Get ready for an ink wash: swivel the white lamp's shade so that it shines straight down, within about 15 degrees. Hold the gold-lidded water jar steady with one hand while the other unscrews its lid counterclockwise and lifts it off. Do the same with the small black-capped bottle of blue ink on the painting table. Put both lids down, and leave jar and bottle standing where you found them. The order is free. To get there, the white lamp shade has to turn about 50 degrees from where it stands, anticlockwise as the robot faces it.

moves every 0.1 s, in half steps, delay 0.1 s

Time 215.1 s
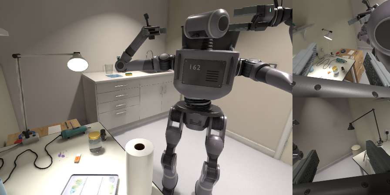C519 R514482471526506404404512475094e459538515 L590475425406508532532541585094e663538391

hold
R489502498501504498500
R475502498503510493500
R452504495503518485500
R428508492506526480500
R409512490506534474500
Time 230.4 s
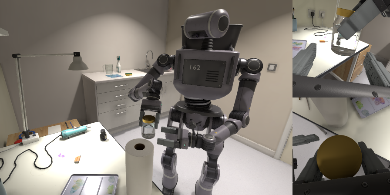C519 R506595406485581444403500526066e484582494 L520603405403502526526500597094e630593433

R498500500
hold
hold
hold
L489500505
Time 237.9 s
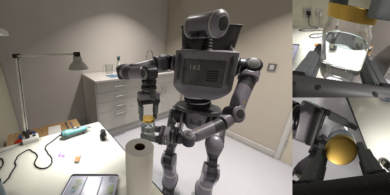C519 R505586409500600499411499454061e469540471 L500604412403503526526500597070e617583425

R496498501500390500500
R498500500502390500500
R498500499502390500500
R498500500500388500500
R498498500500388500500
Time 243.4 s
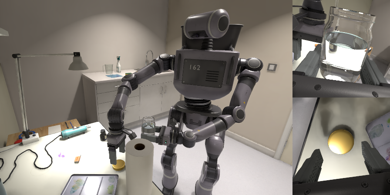C519 R470629395500600496471496404078e478554465 L500604411403502526526500597070e617583426

R494384512482546494500
R496382511482546494500
R497384513485546495500
R496384511483548496500
R499386513482550494500
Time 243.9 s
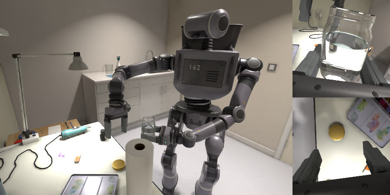C519 R468598397498598480435483426083e466543480 L500604411403502526526500597070e617583426

R506388517480552492504
R530400522477560489500
R556420528474566486500
R583456530473564482500
R598488533475558481500
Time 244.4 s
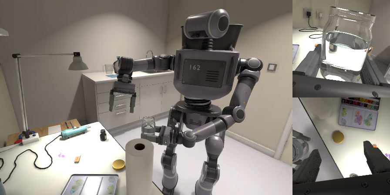C519 R476573402491592461406479473087e461536491 L500604411403502526526500597070e617583426

R606514531477550481500
R603526529477544483500
R591542522479540482500
R575554511482534486500
R546564495489524488500
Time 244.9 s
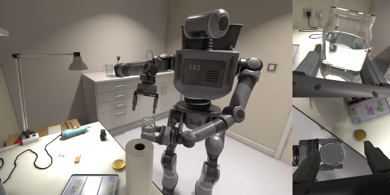C519 R502579409486583447401494516087e461541492 L500604411403502526526500597070e617583426

R522568487494514493500
R502562483497508497500
R497550486497504497500
R497534488
R498524492498500500460
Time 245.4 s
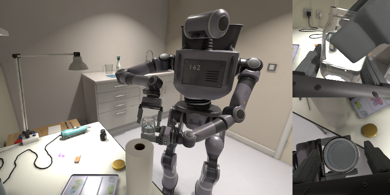C519 R506594406485581444403500526087e464550489 L500604411403502526526500597070e617583426

R499512496500500500460
R500502500500500500460
hold
R500498500500500500460
R500498500500500500490
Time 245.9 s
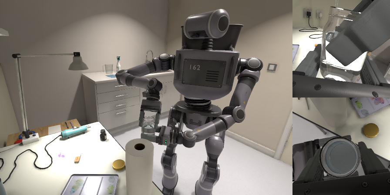C519 R505596406485581444403500526066e465552489 L500604411403502526526500597070e617583426

R500498500500500500490
R500498500500500500490
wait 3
L500498500500500500524
hold
hold
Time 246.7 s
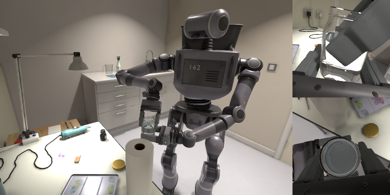C519 R505596406485581444403500526066e465552489 L500604411403502526526500597070e617583426

hold
hold
hold
R494496501 L508502498
R482494504498502500500 L519502495e522504489
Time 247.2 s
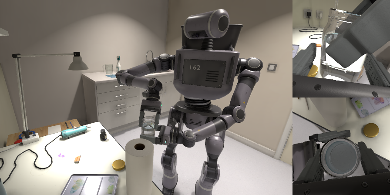C519 R505596406485582444403500526066e465552489 L500604411403502526526500597094e617583425

R463494511498504500500 L535500492
R448494514500506500500 L552496486
R428500519502510500500 L562496483
R413506522500514500500 L565498481
R401518523500518500500 L556498483
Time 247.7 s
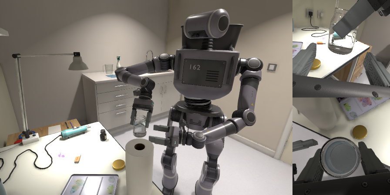C519 R492596409482582445405500531066e462548497 L512603408403502526526500597094e628585422

R396528522500524500500 L542498488
R394536523500526500500e495484538 L525496494
R394538523498526500500e497486530 L512498497
R394540523500528500500
R396540522500528500500
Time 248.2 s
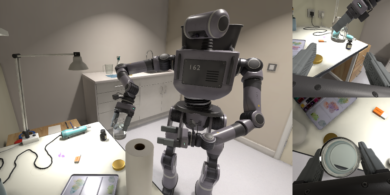C519 R465605415471581449413500550066e460544509 L520603406403502526526499597094e638587420

R398540522500526500500
R398538522500526502500
R406540520500524500500
R422540516498522500500
R442542514498516500500
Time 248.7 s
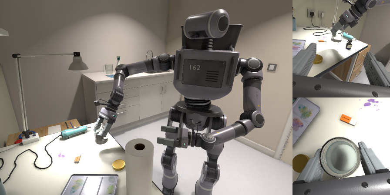C519 R439616420460582458427500568066e460546511 L520603406403502526526499597094e638587420

R461544507500512500500
R477544505500508500500
R488542503
R497534503500502502500
R500522500
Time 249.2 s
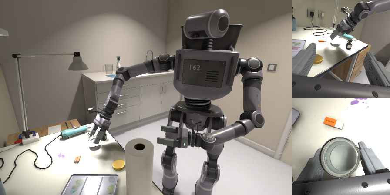C519 R431628422457581461433500574066e462551508 L520603406403502526526500597094e638587420

R500514500500502500519
hold
R502504500
hold
hold
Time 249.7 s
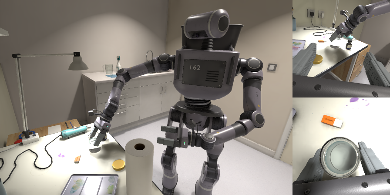C519 R431630422456581461434500575075e462553507 L520603406403502526526500597094e638587420

hold
hold
hold
hold
R503488503e497488503
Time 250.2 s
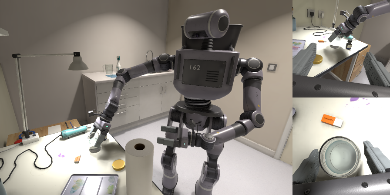C519 R431631422456581461434500575085e462553507 L520603406403502526526499597094e638587420

R508474506500500500496e494480510
R513454511e490470521
R517444519502502500492
R522436532501504498500
R527438547501506498500 L500500500498500500500
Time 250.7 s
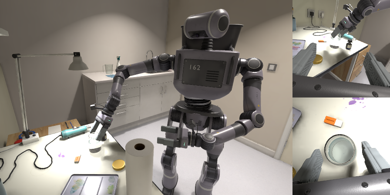C519 R434621425456581462434500575077e461547511 L520603406403502526526499597094e638587420

R527466570501510498500
R526498584503512497500
R522516583503512497500
R516516570501508498497
R512512553501506498500
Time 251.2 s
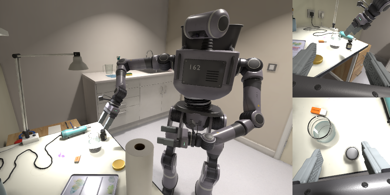C519 R440616443455583467441500581077e460538524 L520603406403502526526500597094e638587420

R508508535502504500500
R504506518
hold
hold
R500500500
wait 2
R497514497500502500496
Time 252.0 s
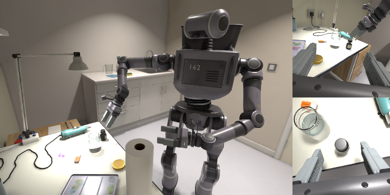C519 R442618450454583469443500582074e461534528 L520603406403502526526500597094e638587420

R492532492500502500491
R485552487
R480560484500500500489
R480558484
R483546488
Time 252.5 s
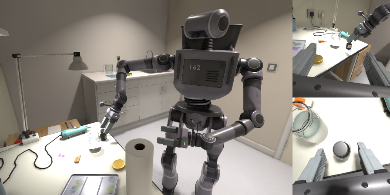C519 R438628447454583469444500583063e461540524 L520603406403502526526500597094e638587420

R488532491
R490522494500500500460
R495510497500500500460
R500504500500500500460
L500500500
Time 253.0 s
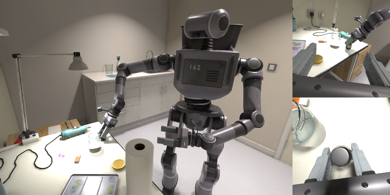C519 R436634445454583469444500583040e461545520 L520603406403502526526500597094e638587420

hold
hold
hold
hold
hold
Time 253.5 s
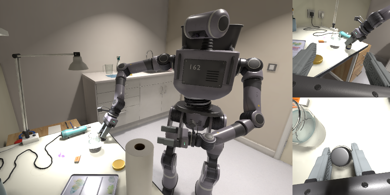C519 R436634445454583469444500583040e461545520 L520603406403502526526500597094e638587420

R502490500
R504476499500498498500
R509452494500494500500
R522440489500490500500
R547440473500484500500
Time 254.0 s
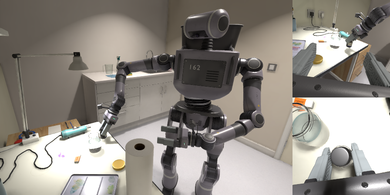C519 R437628444455583468441500581040e461543522 L520603406403502526526500597094e638587420

R570448459500478500500
R587456451500474500500
R592464448500474500500e496506474
R594468447500474500500e497512468
R594466445500472500500
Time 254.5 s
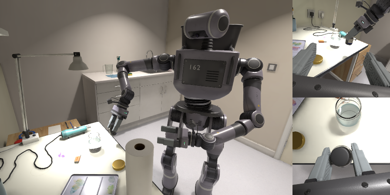C519 R457616433463583460426500568040e460541520 L520603406403502526526500597094e638587420

R596468447502472500500
R594466447500472500500
R596468447500472500500
R594468447500472500500 L500500500
R592468448500472500500
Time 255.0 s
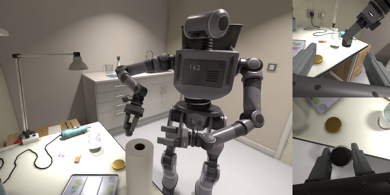C519 R482608419474584452412499547040e461547509 L520603406403502526526500597094e638587420

R590468452500474498500e512516436
R578472457498478499500e513510440
R566476464498482500500
R547484475500486500500
R533488482500490500500
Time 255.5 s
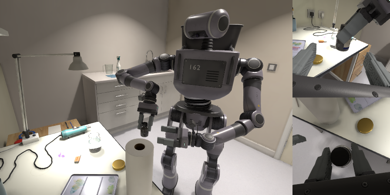C519 R502601408484583447404500529040e464552493 L520603406403502526526500597094e638587420

R516494490
R505498497500498500500
R500500500
hold
L498500500500500500490
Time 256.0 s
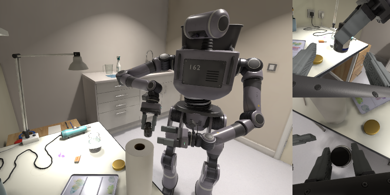C519 R505600406486583447403500526040e465553489 L520603406403502526526500597094e638587420

L488502503
L475502508500500500476
L460502512
L448502516500500500472
L442502518
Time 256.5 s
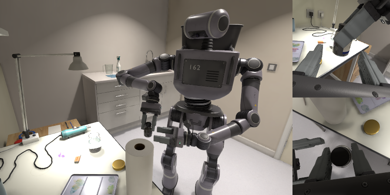C519 R505600406486583447403500526040e465553489 L514604408403502526526500597066e633587421

L446502515
L456502512
L465502510
L475502508
L481500505502500500460
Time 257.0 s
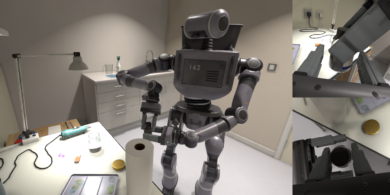C519 R505600406486583447403500526040e465553489 L502604411403502526526500597066e619583424

L490500502500500500460
L498500500500500500460
L502500500500500500460
L502500500500500500490
L501500498500498500490
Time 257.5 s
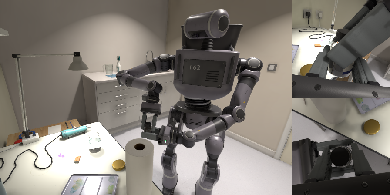C519 R505600406486584447403500526040e465553489 L500604412403502526526500597043e616582425

L501500498500500500490
hold
hold
hold
hold
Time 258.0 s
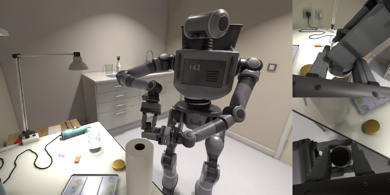C519 R505600406486583447403500526040e465553489 L500604411404502526526500597043e616582425

R500500502500500500523
hold
hold
hold
R500500500
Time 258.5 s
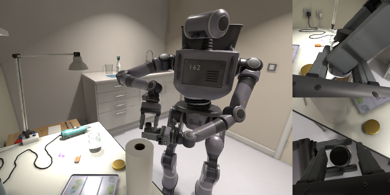C519 R505600406486583447403500526063e465553489 L501604411403502526526500597043e617582425

hold
R498498500504506499500
R498494500512516497500
R499488502521532491500
R499484504528548487500
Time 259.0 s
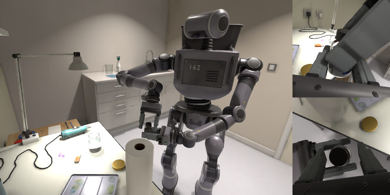C519 R505599406483586453406500533063e466553487 L500604411403502526526500597043e617582425

R499482506531562483500
R499480506530576479500
R501484506527590473487e527500449
R505486505521600468500e517482459
R507490504515606468500e503474479
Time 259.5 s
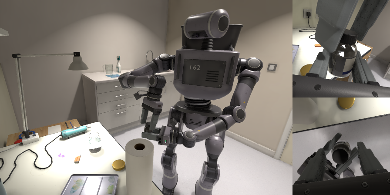C519 R505595408483598488447501585063e472553473 L500604411403502526526500597043e617582425

R507492503509610467500e497486497
R507498503504598474500
R502500501501572487500
R500500500501544498460
R500498498500526500460
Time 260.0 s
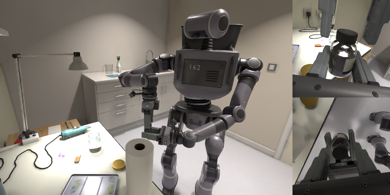C519 R506594408500600500524500597034e473551471 L500604411403502526526500597043e616582425

R500500500500514500472
L498500499500496500500
hold
hold
hold
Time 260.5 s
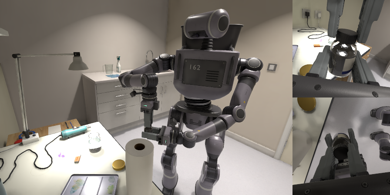C519 R506594408500600500531500595028e473551471 L501604412404502527527500596043e616582425

R502500501500476500500
R502500501500446500500
R503500503500416498500
R501500504498400499500
R501500504498390499500
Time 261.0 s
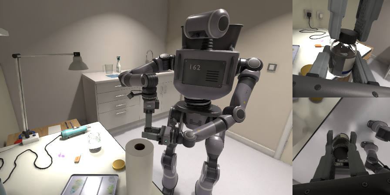C519 R506594408500600500490500600028e472550471 L500604411403501525525501597043e617583425

R501500504500388500500
R501498504500388500500
R501498504500390498500
R499500504500390498500
R499500504500388498500
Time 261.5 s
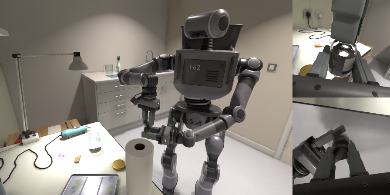C519 R505593409499600500412499548028e471547471 L500604412403502526526501597043e617582425

R499500502500388498500
R499500502500390498500
R499500502500390498500
R499498502500390498500
R499498502500388498500
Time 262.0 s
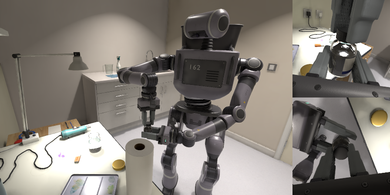C519 R505593409499600500411499455028e470545471 L500604412403503526526501597043e617582425

R498500500500388498500
R498500500500390498500
R498500499500390498500
R498498499500390498500
R498498499500390498500
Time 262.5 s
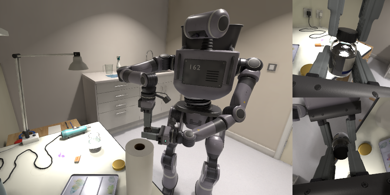C519 R505593408499600500488500401028e470543471 L500604411403503526526500597043e617582425

R500500500500390498500
R500500500500388498500
R500498498500388500500e498484499
R500498498500390500500
R501500498500392498500
